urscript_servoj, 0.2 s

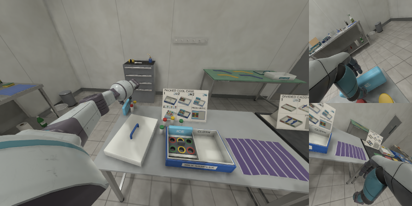R joints 86 102 -82 139 55 -52 51, 460 -424 232, 1 0 -100, 100 0 1, 60, tips 22 18 153, 30 98 155, 6 98 155. L joints 75 55 -53 43 35 -95 107, 667 853 99, 0 0 -100, 55 -84 0, 51, tips 21 -22 153, 30 -94 155, 5 -94 155. Torso joints 524. Base. Head 39 34. Camera 151 56 698, 65 52 -56, 63 -78 0
servoj([1.4939, 1.7743, -1.4304, 2.4287, 0.9572, -0.9000, 0.8892]) # right
rq_move(126) # right
set_thumb([0.022, 0.018, 0.153]) # right
set_index([0.030, 0.098, 0.155]) # right
set_middle([0.006, 0.098, 0.155]) # right
servoj([1.3047, 0.9615, -0.9265, 0.7550, 0.6186, -1.6629, 1.8665]) # left
rq_move(145) # left
set_thumb([0.021, -0.022, 0.153]) # left
set_index([0.030, -0.094, 0.155]) # left
set_middle([0.005, -0.094, 0.155]) # left
set_torso([0.524])
set_base([0.000, 0.000, 0.0000])
set_head([0.6784, 0.5892])

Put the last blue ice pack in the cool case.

rq_move(127) # right
set_index([0.030, 0.099, 0.155]) # right
set_middle([0.006, 0.099, 0.154]) # right
servoj([1.2975, 0.9590, -0.9249, 0.7510, 0.6166, -1.6534, 1.8705]) # left
set_thumb([0.022, -0.022, 0.153]) # left
set_base([0.000, 0.000, 0.0003])
